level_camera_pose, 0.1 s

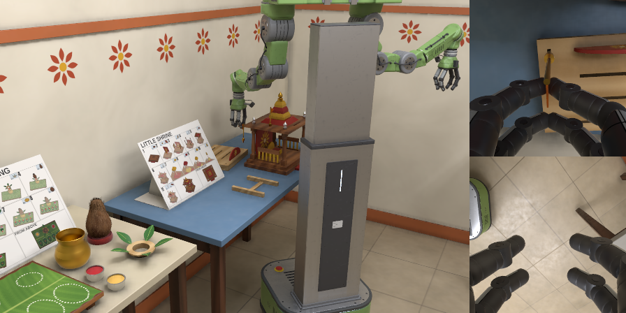R 1019 495 2337, 0 100 0, 93 0 36, 40, tips 18 -28 147, 18 28 147, -18 27 147, -18 -27 147. L 20 732 2493, 0 100 2, -47 2 -88, 0, tips 19 5 146, 18 -6 147, -18 -4 145, -18 6 145. Base. Camera 895, 0 34 94, 100 0 0
R755624834500600500593500536040t500500500i500500500m500500500r500500500 L505683873500600502453502412000t500500500i500500500m500500500r500500500 B500500500

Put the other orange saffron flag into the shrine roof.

Rt501500500 L508670873500600506436504423000t500474483i500538472m500535475r500465476
